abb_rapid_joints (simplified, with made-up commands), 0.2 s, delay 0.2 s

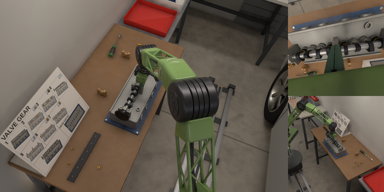R joints 8 37 87 0 56 123, 910 -126 144, 0 0 -100, -75 66 -1, 0. Torso joints 548. Base. Camera 194 300 1205, 50 -31 -81, -40 -91 11
MoveAbsJ [8.4,36.8,87.1,-0.2,55.8,123.4], v10, fine, tool0;
g_MoveTo 0.0;
Set_torso [548.3];
Set_base [0.0,0.0,0.0];

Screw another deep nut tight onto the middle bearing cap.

MoveAbsJ [8.5,37.2,87.0,0.1,56.0,161.9], v20, fine, tool0;
g_MoveTo 0.2;
Set_base [-0.1,0.1,0.0];
